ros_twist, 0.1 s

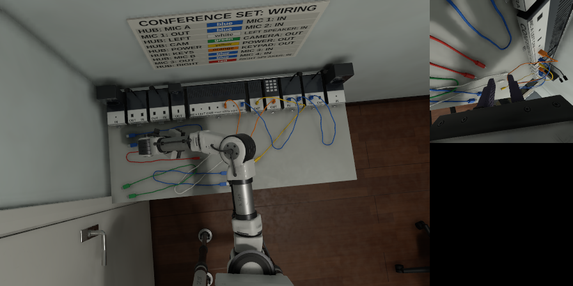R 654 210 89, 20 -68 -71, 88 -19 44, 27. Base. Camera 489 109 1319, 13 1 -99, 4 -100 0

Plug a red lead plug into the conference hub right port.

twist: {linear: {x: -0.051, y: 0.108, z: -0.052}, angular: {x: -0.42, y: 0.90, z: 0.53}}
gripper: {position: 0.027}
cmd_vel: {linear: {x: 0.000, y: 0.000}, angular: {z: 0.00}}
